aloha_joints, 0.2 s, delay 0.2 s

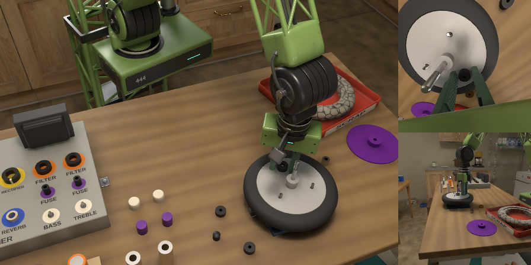R joints 3 31 113 0 36 -133, 764 -35 64, 0 0 -100, -76 -65 0, 30. Torso joints 567. Base. Camera 1106 -507 769, -55 40 -73, 58 81 0
[0.049, 0.548, 1.970, 0.000, 0.628, -2.329, 0.29, 0.567, 0.000, 0.000, 0.000]

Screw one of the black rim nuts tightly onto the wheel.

[0.048, 0.548, 1.970, -0.004, 0.627, -2.905, 0.00, 0.567, 0.000, 0.000, 0.000]
